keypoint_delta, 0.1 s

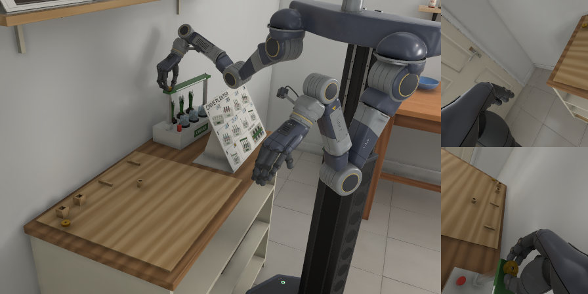R -193 560 1681, 0 100 0, -70 0 -71, 20, tips 14 30 124, 24 64 125, 6 66 125, -10 40 63, -21 40 57. L 162 510 900, 0 100 0, 81 0 59, 96, tips 15 12 123, 21 -106 124, 4 -106 125, -13 -107 122, -28 -104 102. Base. Camera 835, 2 45 89, 100 -5 0

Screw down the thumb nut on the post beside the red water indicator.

R500500499495500480505500520t503516496i499492498m500493498r500500498l500500498 L500500500 B500500500
